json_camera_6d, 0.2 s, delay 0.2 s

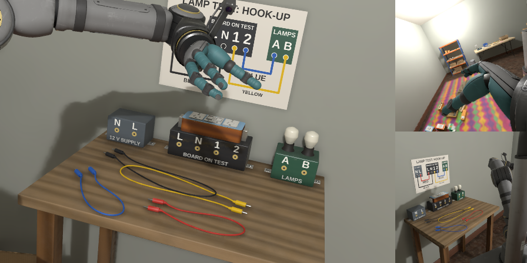R 54 -62 620, 70 60 -39, -56 12 -82, 81, tips 13 -10 103, 18 89 104, 3 90 105. Base. Camera 596, 13 -93 -35
{"arm": {"position": [0.054, -0.062, 0.620], "rotation": [0.440, -0.793, -0.421, -0.562, 0.123, -0.818], "gripper": 0.081, "thumb": [0.013, -0.010, 0.103], "index": [0.018, 0.089, 0.104], "middle": [0.003, 0.090, 0.105]}, "base": [0.000, 0.000, 0.000]}

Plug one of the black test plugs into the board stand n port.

{"arm": {"position": [0.054, -0.062, 0.620], "rotation": [0.440, -0.793, -0.421, -0.562, 0.123, -0.818], "gripper": 0.078, "thumb": [0.013, -0.010, 0.103], "index": [0.015, 0.089, 0.104], "middle": [0.003, 0.063, 0.099]}, "base": [0.000, 0.000, 0.000]}
